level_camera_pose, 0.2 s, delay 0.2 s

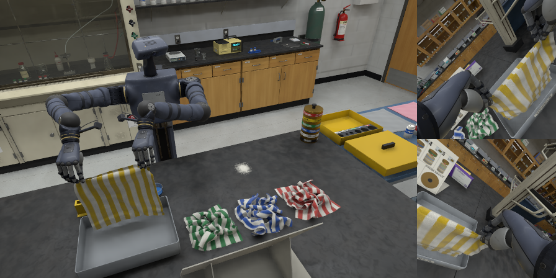R -504 618 763, 5 98 -20, 20 -21 -96, 0, tips 16 41 124, 23 52 126, 4 51 125, -13 47 121, -28 49 109. L -291 618 833, 0 98 -21, 4 21 98, 0, tips 14 -37 125, 18 -51 125, 3 -50 125, -13 -47 122, -28 -49 109. Base. Camera 899, -3 52 85, 100 5 0
R374655441505598480520479404000t500500500i500500500m500500500r500500500l500500500 L427655458500598479504521598000t500500500i500500500m500500500r500500500l500500500 B500500500

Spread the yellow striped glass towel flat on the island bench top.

R376663433506596471520471407000t502521491i496487494m501496498l500501500 L430663450499596471504529596000t503476491i501514494m501505498r500499500l500499500
